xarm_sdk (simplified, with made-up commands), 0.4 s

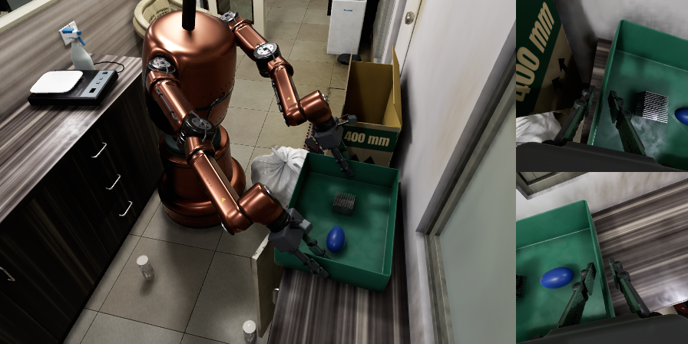R 948 -551 802, 64 13 -76, 21 -98 1, 32. L 873 -155 802, 50 11 -86, 21 -98 0, 32. Camera 1084 -1057 1655, -39 60 -70, 86 52 -3
right.set_servo_cartesian([947.9, -551.0, 801.8, 179.6, -40.8, 12.4])
right.set_gripper_position(197)
left.set_servo_cartesian([873.3, -155.3, 801.5, -179.8, -30.6, 12.0])
left.set_gripper_position(197)

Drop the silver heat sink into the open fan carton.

right.set_servo_cartesian([929.3, -555.2, 857.3, 179.6, -40.9, 12.3])
left.set_servo_cartesian([842.1, -159.4, 859.4, -179.8, -30.6, 12.1])
